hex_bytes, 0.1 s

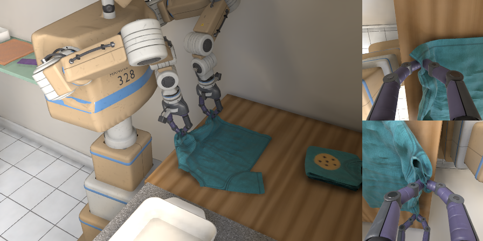R 2 737 967, 19 97 12, -84 10 53, 0, tips 0 -4 147, 0 12 148. L 114 765 1110, 17 98 15, 85 -7 -53, 0, tips 0 7 147, 0 -9 147. Base. Camera 1720, 0 58 81, 100 0 0

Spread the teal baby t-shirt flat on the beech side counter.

80D86683A7C37F97F2FFF8008008008008008007F67C881F800800800FFF800800800800800800800800800
